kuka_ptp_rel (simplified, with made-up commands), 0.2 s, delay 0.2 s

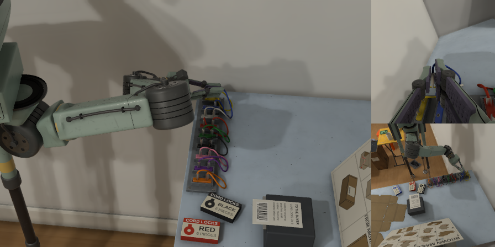R joints 19 109 -111 133 16 -95 -35, 721 266 106, 97 15 -20, 6 -91 -41, 7. Torso joints 604. Base. Camera 507 -970 1015, 8 76 -64, 100 -10 0

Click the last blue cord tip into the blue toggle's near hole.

PTP_REL {A1 -5.02, A2 -2.43, A3 -5.13, A4 -1.53, A5 -3.60, A6 -5.44, A7 -2.24}
GRIP(0.4)
